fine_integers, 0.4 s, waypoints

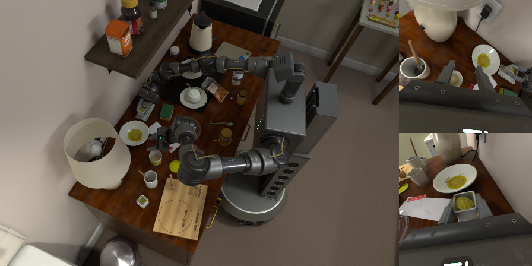R 762 -48 62, 25 88 -41, 96 -27 1, 44. L 633 212 184, 71 1 -71, 16 -98 15, 50. Base. Camera 342 865 1458, 4 -51 -86, -98 -18 6
76195,-4847,6220,-17455,-13334,-11390,4422,63272,21248,18387,28175,3193,11705,4956,0,0,0

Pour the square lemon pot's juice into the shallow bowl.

76167,-4916,3385,-17437,-13280,-11377,3300,63235,21220,18423,28171,3189,11714,4956,-15,0,0
